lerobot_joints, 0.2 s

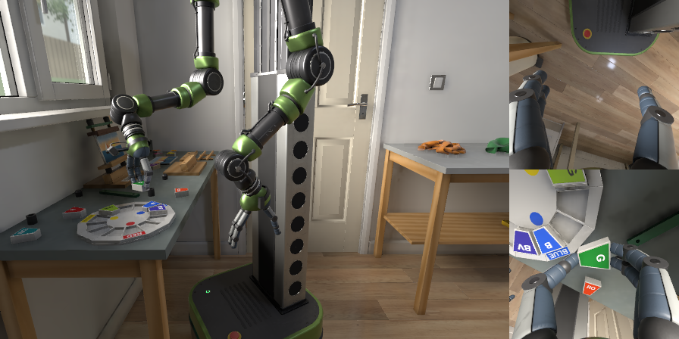R joints -18 -6 87 39 -83 85, 373 -59 814, 0 -2 -100, 30 -95 2, 42, tips 0 -30 145, 12 29 147, -12 29 147. L joints -3 -27 77 0 -90 0, 111 219 684, 0 0 -100, -100 5 0, 126, tips 0 75 145, 12 -74 147, -12 -74 147. Torso joints 765. Base. Camera 477 864 1089, -47 -84 -26, -87 49 -1
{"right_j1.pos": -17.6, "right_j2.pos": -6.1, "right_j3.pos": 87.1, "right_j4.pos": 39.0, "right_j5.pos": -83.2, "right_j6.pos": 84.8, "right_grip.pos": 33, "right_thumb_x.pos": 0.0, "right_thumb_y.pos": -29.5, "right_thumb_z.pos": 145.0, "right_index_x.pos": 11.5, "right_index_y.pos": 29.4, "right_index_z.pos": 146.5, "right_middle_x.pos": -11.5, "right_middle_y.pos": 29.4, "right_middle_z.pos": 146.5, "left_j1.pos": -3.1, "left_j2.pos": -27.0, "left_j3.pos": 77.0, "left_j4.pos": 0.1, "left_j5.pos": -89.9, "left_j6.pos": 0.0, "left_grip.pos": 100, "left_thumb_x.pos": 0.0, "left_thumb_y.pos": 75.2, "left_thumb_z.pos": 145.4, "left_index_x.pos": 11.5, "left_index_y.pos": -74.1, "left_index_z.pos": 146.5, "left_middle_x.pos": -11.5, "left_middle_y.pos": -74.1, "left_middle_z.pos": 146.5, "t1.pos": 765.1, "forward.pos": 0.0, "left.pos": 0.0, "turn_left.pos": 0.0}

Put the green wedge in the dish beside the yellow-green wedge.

{"right_j1.pos": -21.1, "right_j2.pos": 0.6, "right_j3.pos": 79.5, "right_j4.pos": 39.5, "right_j5.pos": -71.7, "right_j6.pos": 97.2, "right_grip.pos": 21, "right_thumb_x.pos": 0.0, "right_thumb_y.pos": -21.0, "right_thumb_z.pos": 142.8, "right_index_x.pos": 11.5, "right_index_y.pos": 22.2, "right_index_z.pos": 144.9, "right_middle_x.pos": -11.5, "right_middle_y.pos": 22.1, "right_middle_z.pos": 144.9, "left_j1.pos": -3.1, "left_j2.pos": -27.0, "left_j3.pos": 77.0, "left_j4.pos": 0.1, "left_j5.pos": -89.9, "left_j6.pos": 0.0, "left_grip.pos": 100, "left_thumb_x.pos": 0.0, "left_thumb_y.pos": 75.2, "left_thumb_z.pos": 145.4, "left_index_x.pos": 11.5, "left_index_y.pos": -74.1, "left_index_z.pos": 146.5, "left_middle_x.pos": -11.5, "left_middle_y.pos": -74.1, "left_middle_z.pos": 146.5, "t1.pos": 765.2, "forward.pos": -0.2, "left.pos": 0.0, "turn_left.pos": 0.0}
